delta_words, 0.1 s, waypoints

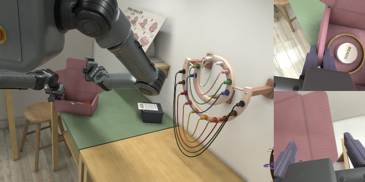R -223 467 1239, -42 18 89, 2 -98 20, 94. L -372 668 1214, 5 85 53, 100 0 -9, 13. Base. Camera 722, 6 42 91, 99 -13 0

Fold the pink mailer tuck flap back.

R right 2 down 7 away 18 L near 1 tipaway 0 close 13 B500500500
